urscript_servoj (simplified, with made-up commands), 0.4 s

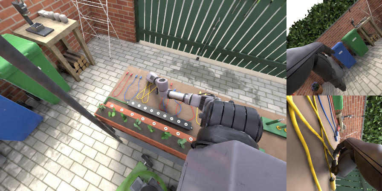R joints -17 40 78 -30 -25 37, 403 -641 4, 12 -66 -74, 99 2 14, 0, tips 16 37 108, 21 53 109, 5 44 74, -11 40 66, -27 37 59. L joints -30 24 129 1 -27 15, 416 322 138, 55 1 -83, -82 16 -54, 96, tips 15 12 123, 26 -105 124, 5 -106 125, -16 -106 122, -40 -102 103. Torso joints 526. Base. Head -63 60. Camera 190 -59 782, 23 -44 -87, -89 -45 0
right: servoj([-0.2983, 0.6952, 1.3602, -0.5218, -0.4395, 0.6446])
right: rq_move(255)
right: set_thumb([0.016, 0.037, 0.108])
right: set_index([0.021, 0.053, 0.109])
right: set_middle([0.005, 0.044, 0.074])
right: set_ring([-0.011, 0.040, 0.066])
right: set_little([-0.027, 0.037, 0.059])
left: servoj([-0.5236, 0.4203, 2.2460, 0.0248, -0.4783, 0.2536])
left: rq_move(0)
left: set_thumb([0.015, 0.012, 0.123])
left: set_index([0.026, -0.105, 0.124])
left: set_middle([0.005, -0.106, 0.125])
left: set_ring([-0.016, -0.106, 0.122])
left: set_little([-0.040, -0.102, 0.103])
set_torso([0.526])
set_base([0.000, 0.000, 0.0000])
set_head([-1.0989, 1.0507])

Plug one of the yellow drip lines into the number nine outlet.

right: servoj([-0.3421, 0.7600, 1.5259, -0.3119, -0.5799, 0.5304])
right: set_thumb([0.017, 0.043, 0.106])
right: set_index([0.021, 0.049, 0.106])
right: set_middle([0.005, 0.044, 0.069])
right: set_ring([-0.011, 0.040, 0.061])
right: set_little([-0.027, 0.037, 0.055])
left: servoj([-0.5225, 0.4176, 2.2467, 0.0271, -0.4799, 0.2493])
set_base([0.000, 0.000, -0.0001])
set_head([-1.0976, 1.0506])
